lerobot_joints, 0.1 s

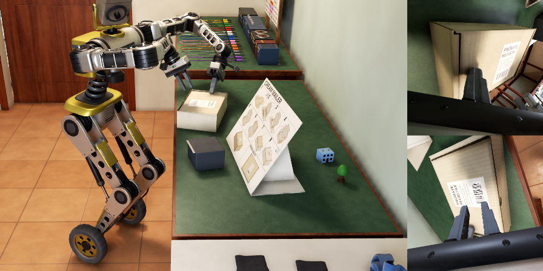R joints 101 4 -92 115 -110 89 10, 363 76 152, 49 10 -87, -85 -18 -50, 22. L joints 104 70 -117 106 130 -53 22, 419 214 93, 5 -66 -75, 5 -75 66, 0. Torso joints 328. Base. Camera 1283 -1724 915, -38 81 -44, 90 43 3
{"right_j1.pos": 101.5, "right_j2.pos": 3.6, "right_j3.pos": -92.3, "right_j4.pos": 114.5, "right_j5.pos": -109.7, "right_j6.pos": 88.8, "right_j7.pos": 9.9, "right_grip.pos": 20, "left_j1.pos": 103.7, "left_j2.pos": 69.6, "left_j3.pos": -116.6, "left_j4.pos": 106.1, "left_j5.pos": 129.9, "left_j6.pos": -53.2, "left_j7.pos": 21.6, "left_grip.pos": 0, "t1.pos": 328.3, "forward.pos": 0.0, "left.pos": 0.0, "turn_left.pos": 0.0}

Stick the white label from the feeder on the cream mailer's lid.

{"right_j1.pos": 101.5, "right_j2.pos": 3.6, "right_j3.pos": -92.3, "right_j4.pos": 114.4, "right_j5.pos": -109.7, "right_j6.pos": 88.7, "right_j7.pos": 9.8, "right_grip.pos": 20, "left_j1.pos": 103.5, "left_j2.pos": 69.5, "left_j3.pos": -116.8, "left_j4.pos": 106.0, "left_j5.pos": 129.8, "left_j6.pos": -53.3, "left_j7.pos": 21.7, "left_grip.pos": 0, "t1.pos": 328.1, "forward.pos": -0.1, "left.pos": 0.0, "turn_left.pos": 0.0}
